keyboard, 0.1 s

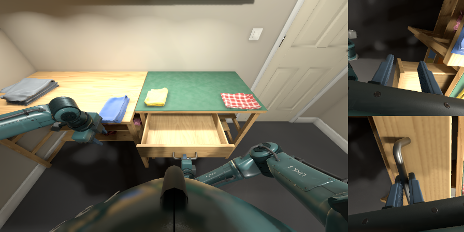R 59 633 299, 1 49 87, 0 -87 49, 12. L -322 438 302, 0 98 20, 3 -20 98, 46. Base. Head 0 45. Camera 1316, 0 71 71, 100 0 0

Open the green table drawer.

R> s2 x12
